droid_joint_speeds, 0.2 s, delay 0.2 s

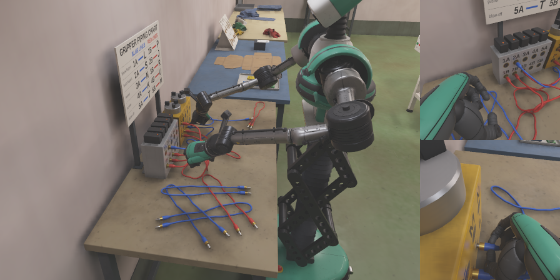R joints 47 14 -59 63 12 -93 156, 581 -165 38, 49 7 -87, -24 -95 -21, 1, tips 13 35 106, 19 56 108, 6 46 62, -10 43 56, -22 42 51. L joints 70 92 -91 111 107 -27 11, 433 322 180, -1 -50 -87, -100 3 -1, 13, tips 18 -27 106, 17 -67 108, 6 -43 74, -10 -40 66, -22 -39 59. Torso joints 389. Base. Camera 240 1204 818, 15 -84 -53, -98 -18 0

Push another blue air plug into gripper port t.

[0.02, -0.03, 0.01, -0.07, -0.01, 0.03, 0.00, 1.00, 0.000, 0.000, 0.000, 0.000, 0.000, 0.000, 0.000, 0.000, 0.000, 0.000, 0.000, 0.000, 0.000, 0.000, 0.000, 0.00, 0.00, 0.00, 0.00, -0.01, 0.00, 0.01, 0.86, 0.000, 0.000, 0.000, 0.000, 0.000, 0.000, 0.000, 0.000, 0.000, 0.000, 0.000, 0.000, 0.000, 0.000, 0.000, 0.000, 0.000, 0.000, 0.00]
